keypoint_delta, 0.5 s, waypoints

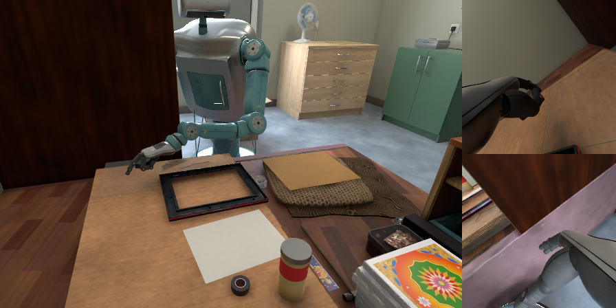R -250 585 1287, 82 54 -19, -45 40 -80, 96, tips 15 -12 123, 21 106 124, 4 106 125. L -297 508 864, -32 92 -23, 74 39 54, 0, tips 33 -78 94, 30 -105 123, 5 -40 64. Camera 616, 1 44 90, 100 -2 0

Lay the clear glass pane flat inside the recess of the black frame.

R500500500500501500500500500 L518460534474492500473488505t500500500i499495498m500500501
